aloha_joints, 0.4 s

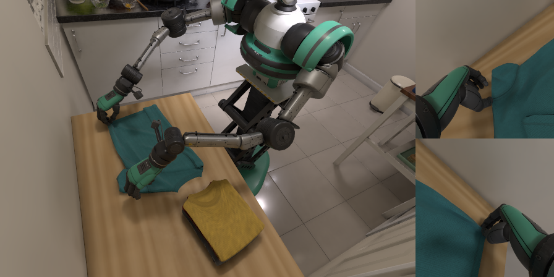R joints 75 37 -86 72 40 -41 55, 678 -187 808, 14 3 -99, 99 3 14, 0, tips 12 47 121, 17 59 126, 4 56 126, -12 50 122, -27 51 110. L joints 54 17 -34 65 25 -64 18, 684 161 833, 1 0 -100, -100 9 -1, 30, tips 15 -25 124, 21 -69 125, 4 -70 125, -12 -70 122, -28 -72 110. Torso joints 250. Base. Camera 749 517 1485, -43 -49 -76, -82 56 11
[0.940, 0.299, -0.598, 1.140, 0.432, -1.118, 0.315, 0.31, 0.015, -0.025, 0.124, 0.021, -0.069, 0.125, 0.004, -0.070, 0.125, -0.012, -0.070, 0.122, -0.028, -0.072, 0.110, 1.303, 0.651, -1.507, 1.261, 0.700, -0.716, 0.968, 0.00, 0.012, 0.047, 0.121, 0.017, 0.059, 0.126, 0.004, 0.056, 0.126, -0.012, 0.050, 0.122, -0.027, 0.051, 0.110, 0.250, 0.000, 0.000, 0.000]

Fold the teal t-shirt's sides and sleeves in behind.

[0.945, 0.295, -0.597, 1.117, 0.460, -1.104, 0.276, 0.31, 0.015, -0.024, 0.124, 0.021, -0.069, 0.125, 0.004, -0.069, 0.125, -0.012, -0.070, 0.122, -0.028, -0.072, 0.110, 1.303, 0.650, -1.507, 1.260, 0.702, -0.716, 0.967, 0.00, 0.019, 0.070, 0.109, 0.019, 0.038, 0.117, 0.005, 0.045, 0.121, -0.012, 0.050, 0.122, -0.027, 0.051, 0.110, 0.250, 0.000, 0.000, 0.000]
